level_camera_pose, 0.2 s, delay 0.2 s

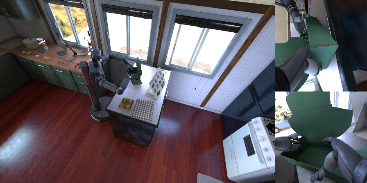R -15 1254 1521, -15 64 75, 95 -12 29, 96, tips 15 -24 116, 21 118 117, 4 118 118, -13 117 115, -29 119 91. L -16 1291 1720, 71 68 19, -28 2 96, 4, tips 4 -39 121, 20 -58 123, 4 -59 124, -13 -59 121, -28 -60 110. Base. Camera 1327, 3 73 68, 100 -4 0
R496814630485564575595488529096t500500500i500500500m500500500r500500500l500500500 L496823680571568519472502596004t500500500i500500500m500500500r500500500l500500500 B500500500

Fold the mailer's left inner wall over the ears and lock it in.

R497816631483564575595491529096i500500501m500499500r494494503l503501498 L497832680568571520473499596000t512483495i500505498m500503499r500502499l501500499
